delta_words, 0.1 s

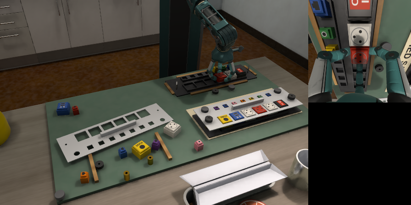R 290 664 1058, 3 100 1, -16 2 -99, 41, tips 0 -31 151, 28 16 151, -20 11 149. Base. Camera 1457, 0 61 79, 100 1 0

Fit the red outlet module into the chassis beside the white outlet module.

R left 1 down 3 away 1 tipaway 0 close 15t500513496i483490494m511494495 B500500500
